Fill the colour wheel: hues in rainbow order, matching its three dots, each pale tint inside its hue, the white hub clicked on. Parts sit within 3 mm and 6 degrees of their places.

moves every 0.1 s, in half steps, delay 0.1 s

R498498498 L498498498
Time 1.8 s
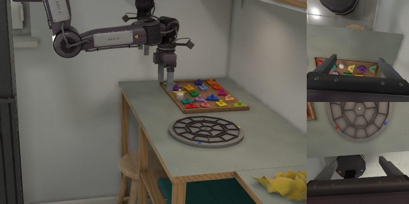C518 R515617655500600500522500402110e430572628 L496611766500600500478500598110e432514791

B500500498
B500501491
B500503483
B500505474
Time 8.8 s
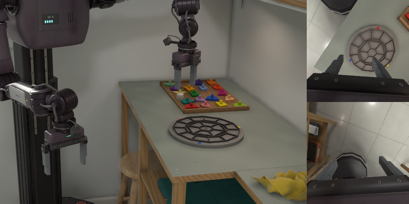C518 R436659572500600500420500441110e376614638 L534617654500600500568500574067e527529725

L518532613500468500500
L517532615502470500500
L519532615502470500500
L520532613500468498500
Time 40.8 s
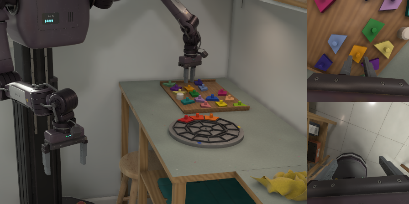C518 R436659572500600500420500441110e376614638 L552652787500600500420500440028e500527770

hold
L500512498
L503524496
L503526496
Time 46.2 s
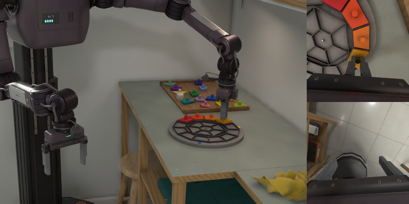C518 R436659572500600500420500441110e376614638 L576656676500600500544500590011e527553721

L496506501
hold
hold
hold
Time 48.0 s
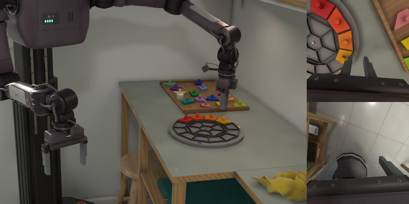C518 R436659572500600500420500441110e376614638 L578649691500600500544500590028e526549732

L509498614
L509498607
L508498597
L507500583
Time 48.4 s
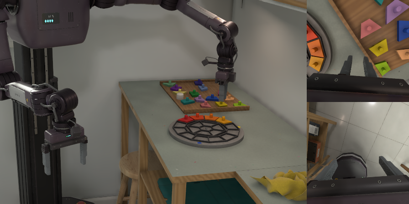C518 R436659572500600500420500441110e376614638 L581649715500600500544500590028e522546744

L506504568
L503510551
L502514533
L499512518
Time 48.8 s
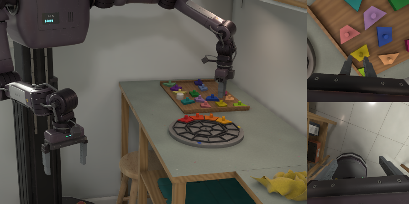C518 R436659572500600500420500441110e376614638 L582651729500600500544500590028e520545749

hold
hold
L498498500
hold
hold
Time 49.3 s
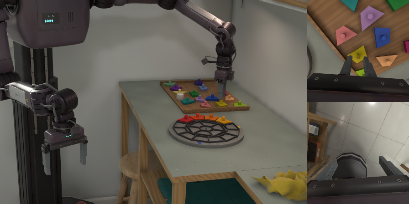C518 R436659572500600500420500441110e376614638 L583652730500600500544500590028e520545748

L498512502
L500526500
L500526500
L498518500
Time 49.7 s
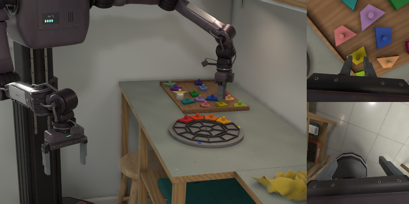C518 R436659572500600500420500441110e376614638 L583655730500600500544500590028e521547747

L498510502
L498504502500500500472
L496502501
hold
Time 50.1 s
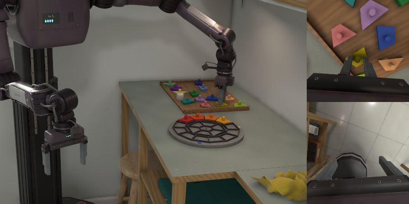C518 R436659572500600500420500441110e376614638 L583659730500600500544500590028e521548745

hold
hold
hold
hold
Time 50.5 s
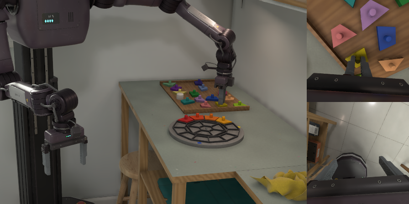C518 R436659572500600500420500441110e376614638 L583659730499600500544500590012e521549745

hold
L498492500
L498474500500502498500
L496454497500508500500
L496450489498530500500
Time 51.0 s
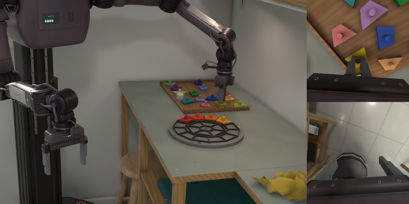C518 R436659572500600500420500441110e376614638 L583657730500600501545500589011e521547746

L496458477498554500500
L497470461500570500500
L496480444500578500500
L497488440502580500500e514498470
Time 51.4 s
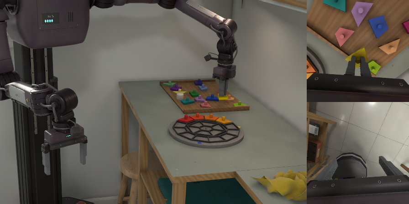C518 R436659572500600500420500441110e376614638 L583648725500600500574500567011e520545748

L497494438500580500500
L498496436500580500500
L495498440500580500500
L495496438498582500500
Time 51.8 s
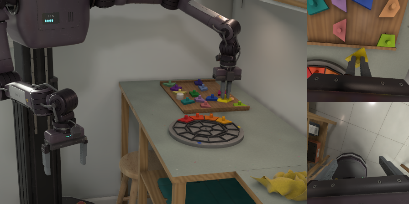C518 R436659572500600500420500441110e376613638 L583647711499600500599500511011e523545742

L495498438500582498500
L495498438500580498500
L495498438500580500500
L497498438500582500500
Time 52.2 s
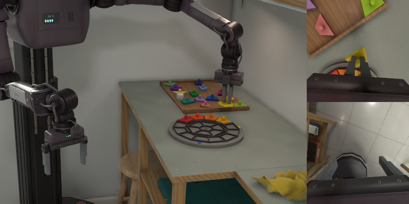C518 R436659572500600500420500441110e376613638 L583647697500600500587500450011e526546734

L497498438500580500500e510496445
L495496438498580500500
L497496438498580500500
L495498440500580500500
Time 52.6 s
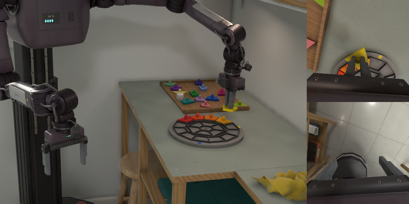C518 R436659572500600500420500441110e376613638 L582647683500600500541500409011e528545724

L496498442500578498500
L496500446500572498500
L494504454500562500500
L497510463498548500500
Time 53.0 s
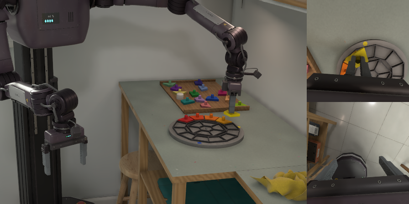C518 R436659572500600500420500441110e376613638 L582647670500600500483500402011e529545712

L497518473498536500500
L496526487500520500500
L497528495
L496516501
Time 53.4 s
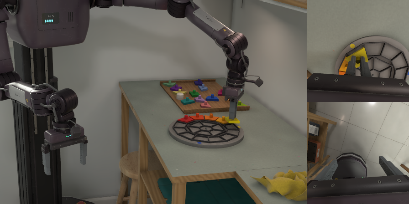C518 R436659572500600500420500441110e376614638 L582652664500600500456500410011e528548704

L496502501
hold
hold
hold
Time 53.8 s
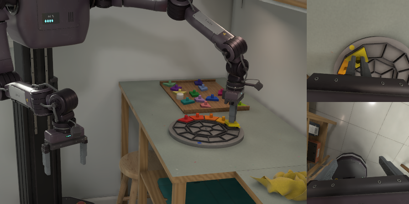C518 R436659572500600500420500441110e376614638 L582654664500600500456500410011e528549703

hold
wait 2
L493496503
hold
hold
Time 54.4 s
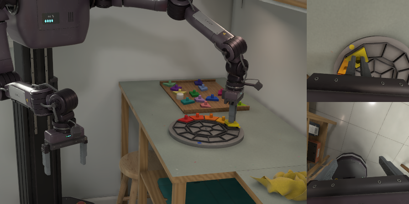C518 R436659572500600500420500441110e376614638 L582654664500600500456500410011e528549704

hold
L498504502
L500508502
L498508502
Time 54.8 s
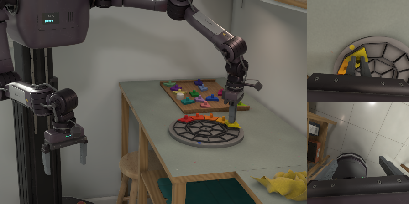C518 R436659572500600500420500441110e376613638 L582655664500600500456500410011e528549704

L496508501
L496508501
L496506501
hold
